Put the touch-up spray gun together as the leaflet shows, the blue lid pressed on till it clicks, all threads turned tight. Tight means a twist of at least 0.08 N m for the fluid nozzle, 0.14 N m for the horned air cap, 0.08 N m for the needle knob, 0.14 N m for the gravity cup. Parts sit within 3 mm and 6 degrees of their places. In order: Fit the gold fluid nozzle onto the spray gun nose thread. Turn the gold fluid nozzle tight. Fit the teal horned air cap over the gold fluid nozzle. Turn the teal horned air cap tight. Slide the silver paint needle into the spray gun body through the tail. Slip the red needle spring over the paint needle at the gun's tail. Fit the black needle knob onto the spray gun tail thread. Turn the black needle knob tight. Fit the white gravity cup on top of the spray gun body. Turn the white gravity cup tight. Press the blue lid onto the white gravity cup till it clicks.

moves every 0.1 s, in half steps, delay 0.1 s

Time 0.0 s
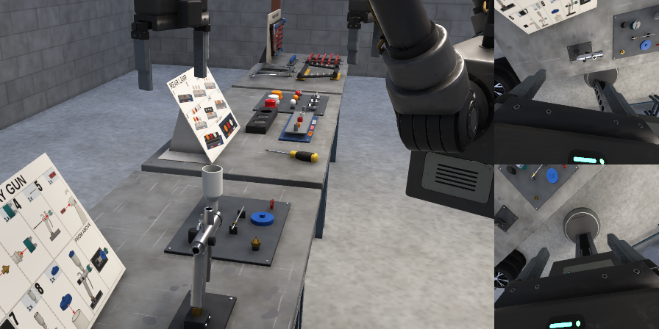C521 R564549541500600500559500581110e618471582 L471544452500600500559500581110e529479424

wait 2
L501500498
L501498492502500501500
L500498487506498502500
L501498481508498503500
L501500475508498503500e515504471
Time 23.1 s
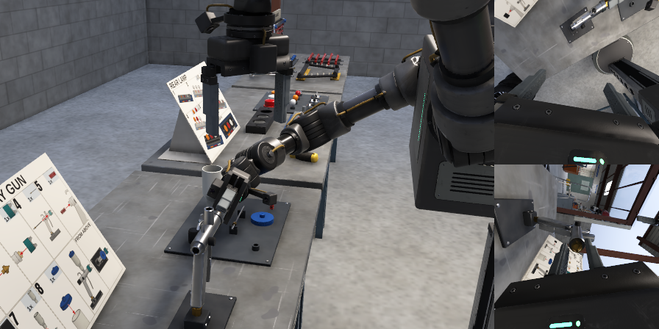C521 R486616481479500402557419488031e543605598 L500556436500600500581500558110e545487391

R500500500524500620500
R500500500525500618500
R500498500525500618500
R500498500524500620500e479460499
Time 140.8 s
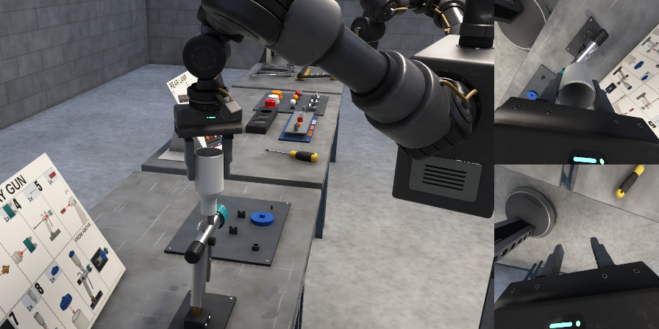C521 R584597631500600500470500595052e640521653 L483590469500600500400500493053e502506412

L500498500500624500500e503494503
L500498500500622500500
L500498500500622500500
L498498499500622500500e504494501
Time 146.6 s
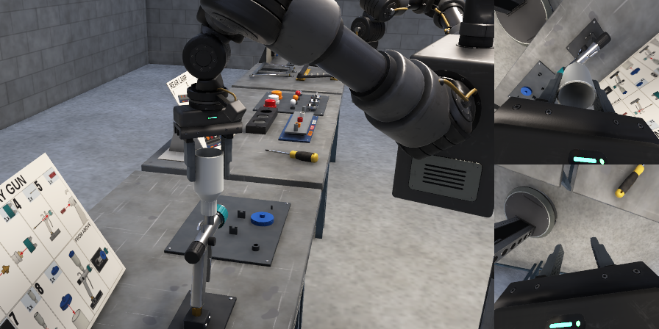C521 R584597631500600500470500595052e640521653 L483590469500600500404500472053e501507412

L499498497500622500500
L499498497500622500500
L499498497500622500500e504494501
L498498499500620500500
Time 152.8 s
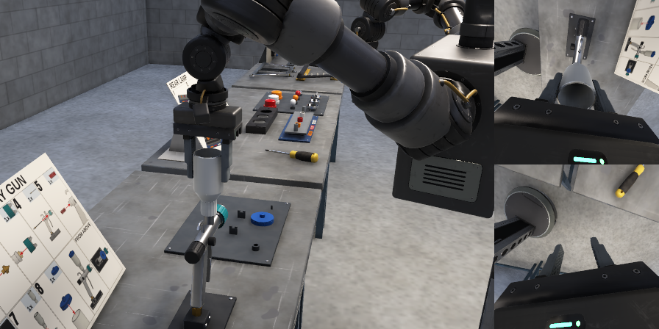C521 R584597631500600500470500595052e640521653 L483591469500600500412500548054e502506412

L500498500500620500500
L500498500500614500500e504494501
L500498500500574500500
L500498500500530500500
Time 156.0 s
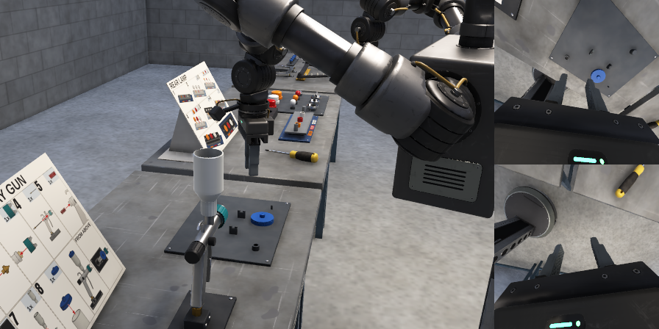C521 R584597631500600500470500595052e640521653 L504615531500600500481500598036e493513479

L521594576e504572593
L520590573e509574586
L517586568e514572578
L515574559e515562563
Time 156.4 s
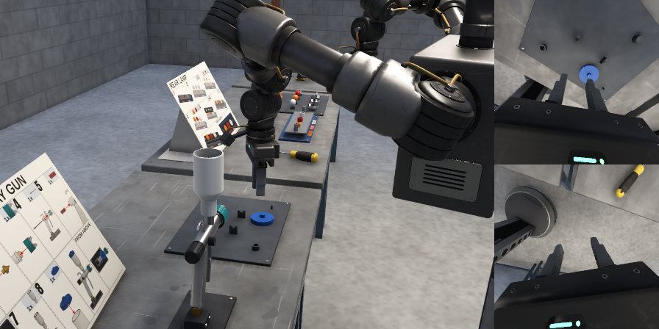C521 R584597631500600500470500595052e640521653 L508632545500600500481500598036e494524494

L512558547
L508540531
L505524517
L500510506
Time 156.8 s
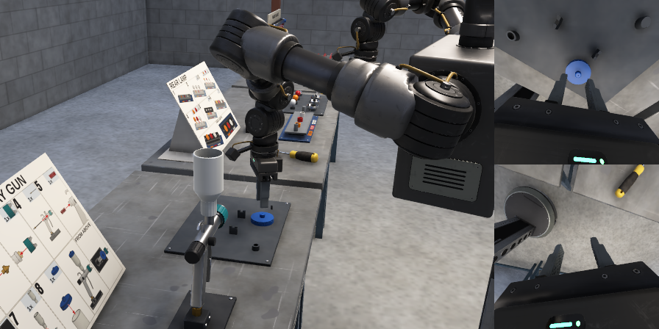C521 R584597631500600500470500595052e640521653 L511643554500600500481500598036e497536506

L499504502
hold
hold
L501508498
L503518499
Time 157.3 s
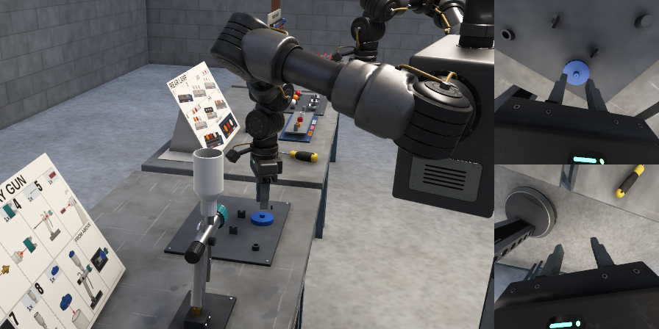C521 R584597631500600500470500595052e640521653 L511644555500600500481500598036e497537506

L502528501
L500534500
L500530500
L500522500
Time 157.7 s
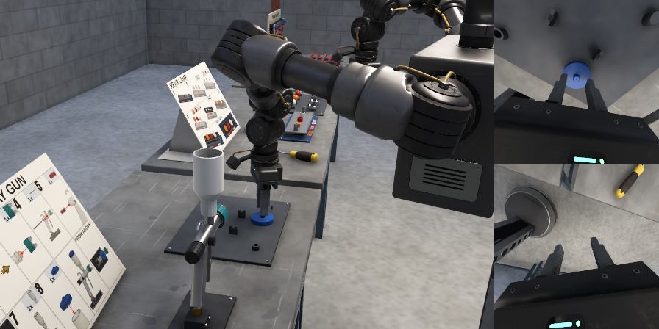C521 R584597631500600500470500595052e640521653 L511650554500600500481500598036e497542508

L500510500
hold
hold
L500500500501500498492
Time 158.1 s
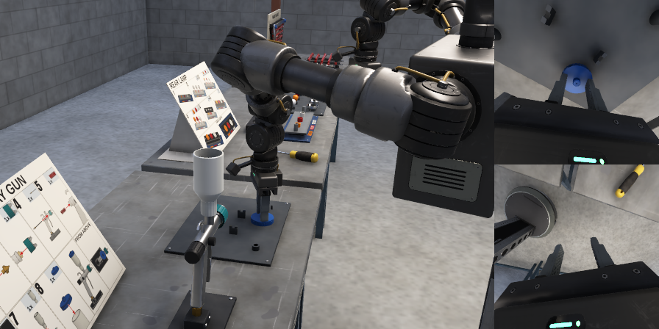C521 R584597631500600500470500595052e640521653 L511652555500600500481500598036e497543508

hold
hold
L500498500500500500492
hold
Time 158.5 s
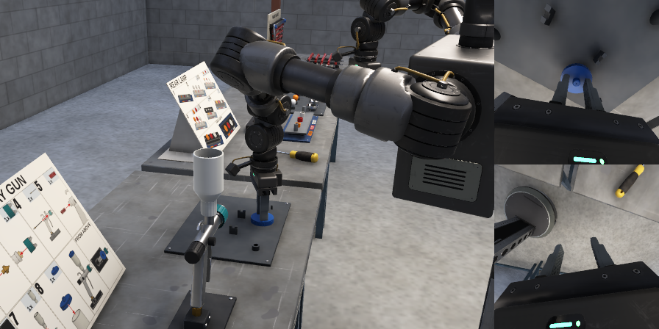C521 R584597631500600500470500595052e640521653 L511652555500600500481500598021e497544508

L501500498499500502492
hold
L500500500500500500494
hold
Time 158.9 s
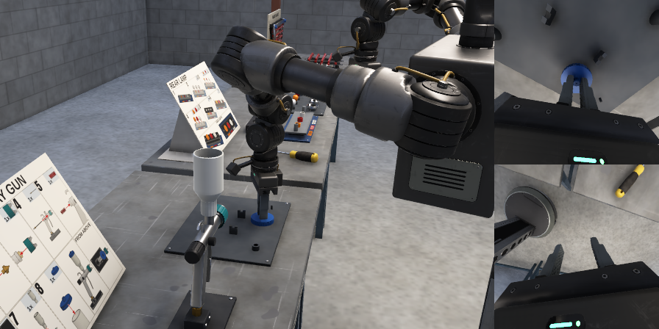C521 R584597631500600500470500595052e640521653 L511652555500600500481500598013e497543508

hold
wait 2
L501492498
L499480497
L498462495500498500500
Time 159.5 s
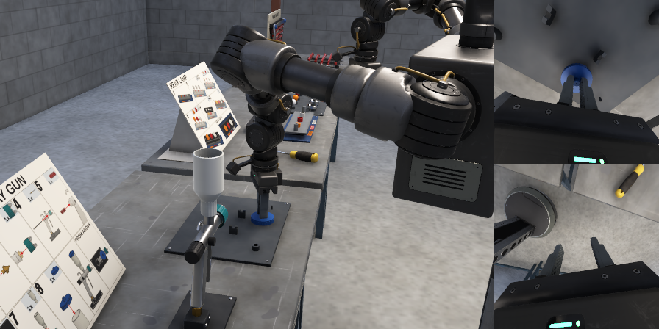C521 R584597631500600500470500595052e640521653 L511650555500600500481500598013e497542507

L497446490498496499500
L493426474500492500500
L488414457500488500500
L483406442500484500500
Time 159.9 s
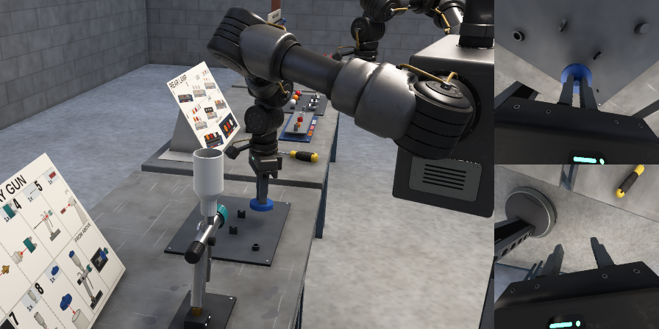C521 R584597631500600500470500595052e640521653 L510636550500600501476499597013e495531500

L479402435498482499500
L480400433499480497500e493420416
L480400433498480499500
L480398433498480499500
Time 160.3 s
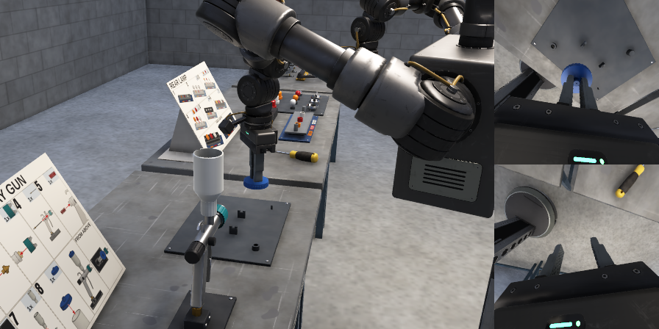C521 R584597631500600500470500595052e640521653 L505614535500600500462500593013e493514482

L480400433498482499500
L479404430500482500500
L477406430500480500500
L474406426498480499500
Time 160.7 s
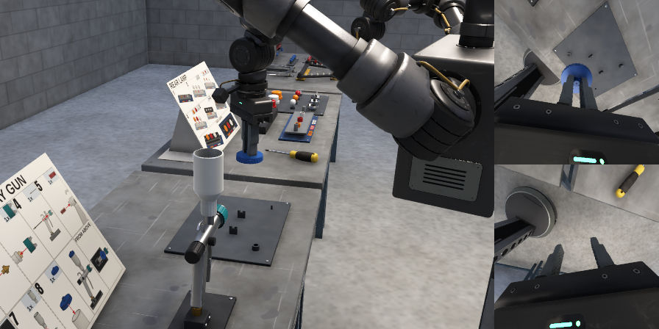C521 R584597631500600500470500595052e640521653 L501593521500600501449499586013e495501462

L473410422498480499500e532452407
L472416419498480499500
L472426415498480499500
L469444410498482499500
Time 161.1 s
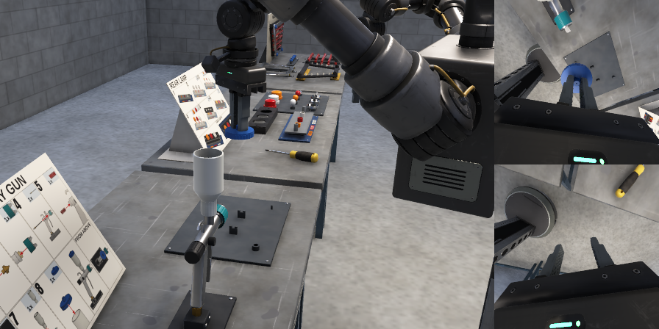C521 R584597631500600500470500595052e640521653 L495575504500600500437500578013e502493442

L466462402500482500500
L464482395500480500500e519508409
L465498393498480499500e517516414
L469504405498484499500e513522430
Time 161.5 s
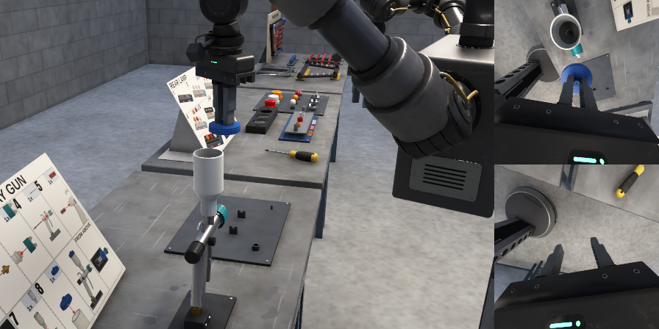C521 R584597631500600500470500595052e640521653 L488570482500600501427500568013e506495422

L473506424497488501500e516514444
L481504448497492501500e517502466
L490502469497494501500e513496481
L497502486e507496492
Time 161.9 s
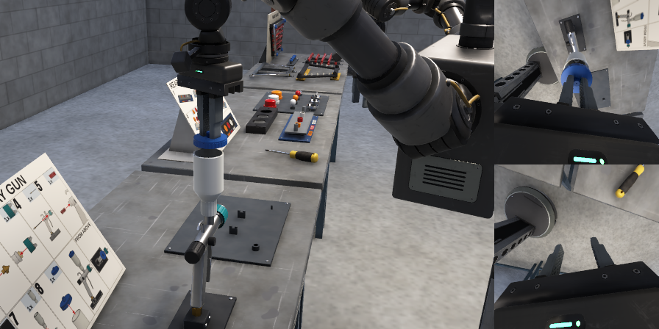C521 R584597631500600500470500595052e640521653 L484571470500600500423500563013e509497413

Le503498497
hold
hold
L498504499
L498508499
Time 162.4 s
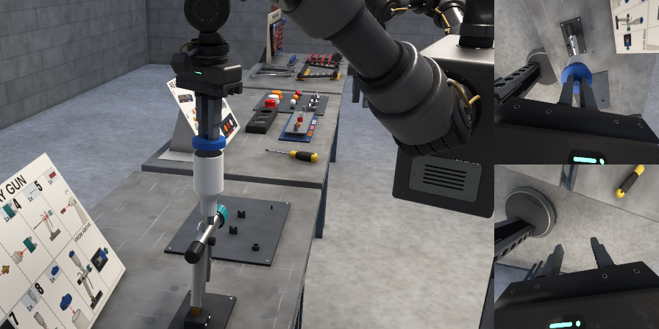C521 R584597631500600500470500595052e640521653 L483571469500600500422500563013e509497413

L499514502
L499516502
L500516500
L500514500
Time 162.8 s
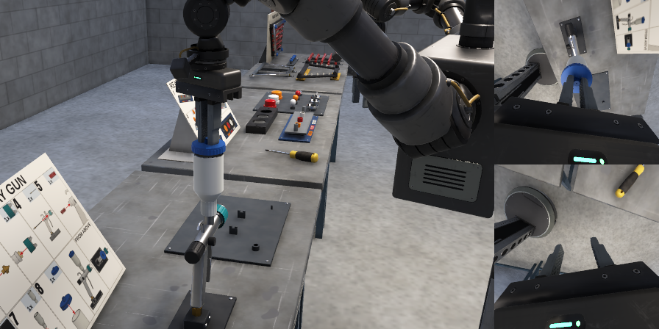C521 R584597631500600500470500595052e640521653 L483574469500600500422500563013e508498413

L500512500
L500510500
L500506500
L500504500
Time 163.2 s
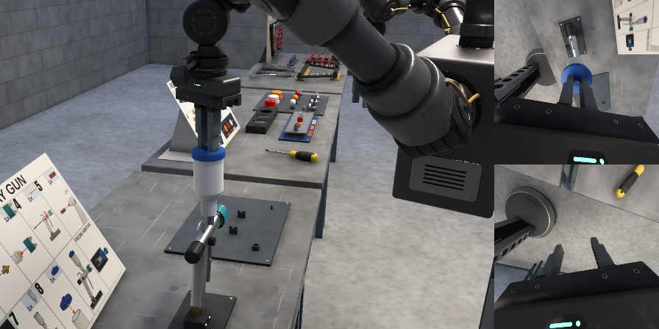C521 R584597631500600500470500595052e640521653 L483577469500600500422500563013e507499413

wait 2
L500506500
L500510500
L500514500
L500518500501500498500
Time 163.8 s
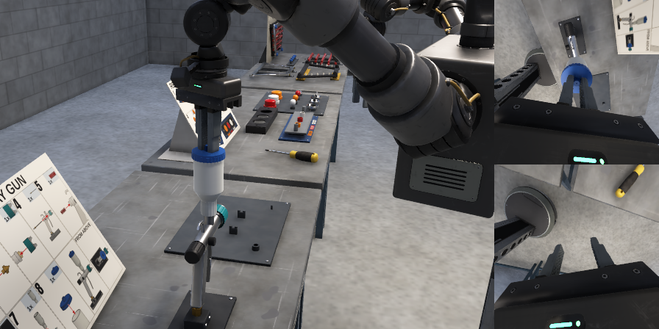C521 R584597631500600500470500595052e640521653 L483577469499600500422500563013e507499412

L500520500
L500520500
hold
hold
L500516500
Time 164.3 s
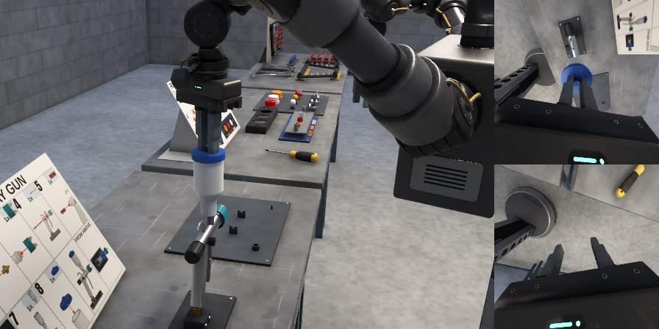C521 R584597631500600500470500595052e640521653 L483577469499600500422500563013e506500412

L500510500
L500504500
L499498502
L499496502
hold
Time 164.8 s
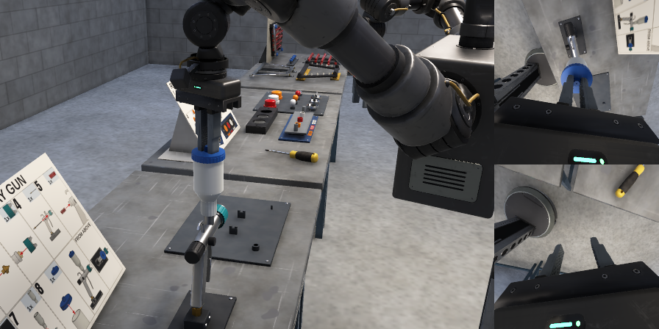C521 R584597631500600500470500595052e640521653 L483577469500600500422500563013e507500412

L499494502
hold
hold
L499494502500500500523
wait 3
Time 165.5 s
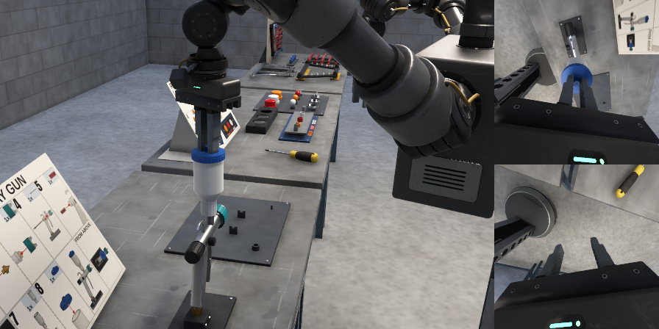C521 R584597631500600500470500595052e640521653 L483577469500600500422500563025e507500412

hold
hold
L501496498
L501488498
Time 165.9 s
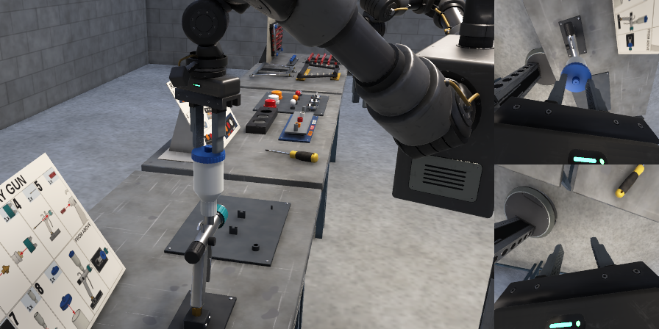C521 R584597631500600500470500595052e640521653 L483577470500600500422500563036e507500413

L502472501
L503456503e522474504
L512452507500500506500
L528458517500500513500
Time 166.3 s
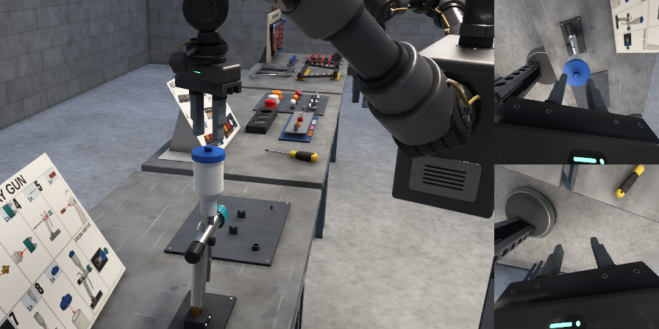C521 R584597631500600500470500595052e640521653 L484569470499600500422499563036e511495413

L546470526498500518500
L558480534498500523500
L560488535498500523500
L552492532499500521500
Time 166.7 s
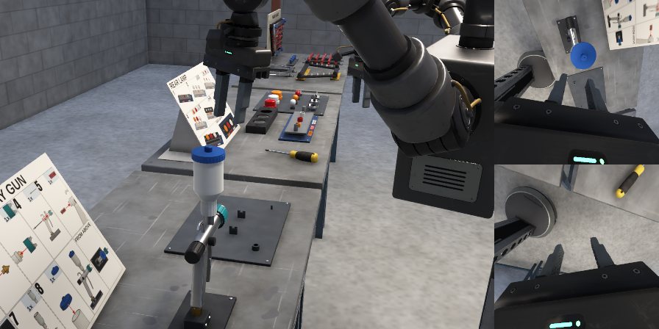C521 R584597631500600500470500595052e640521653 L495564477483599499423488563036e516488416

L538494523498500516500e526468522
L525496513500500511500
L514498507
hold
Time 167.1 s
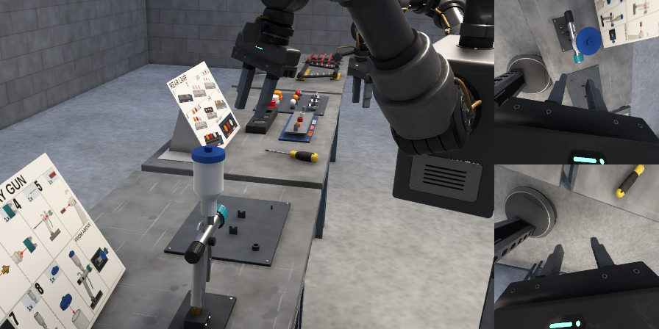C521 R584597631500600500470500595052e640521653 L501563480474597498425481563036e520484419

hold
hold
hold
hold
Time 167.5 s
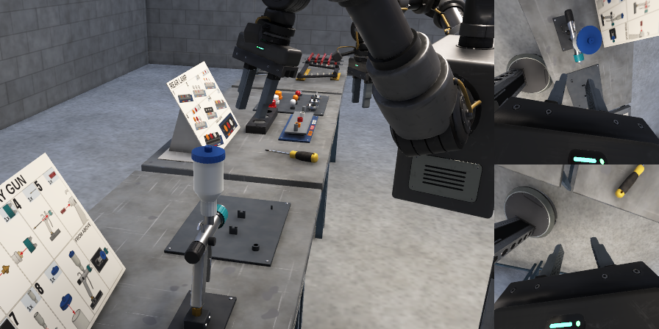C521 R584597631500600500470500595052e640521653 L501563480475597498425481563036e520484420

hold
hold
hold
hold
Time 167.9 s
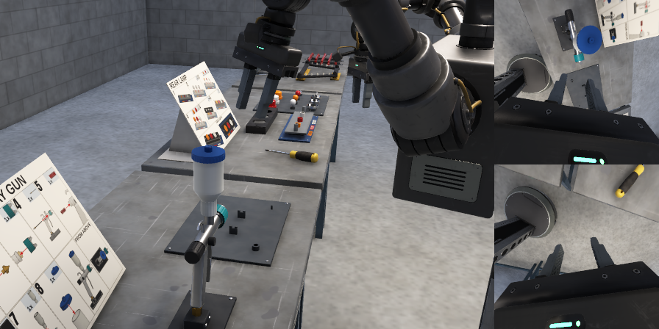C521 R584597631500600500470500595052e640521653 L501563480475597498425481563036e520484420

hold
hold
hold
hold
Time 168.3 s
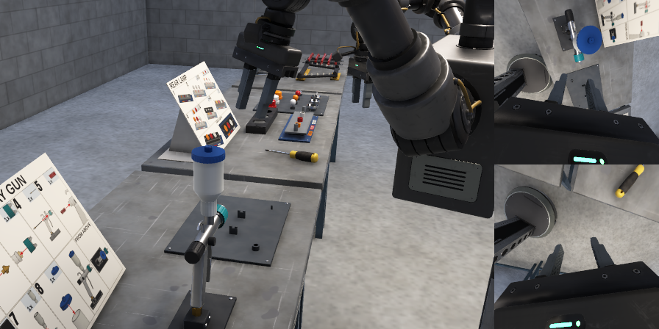C521 R584597631500600500470500595052e640521653 L501563480475597498425481563036e520484420

done
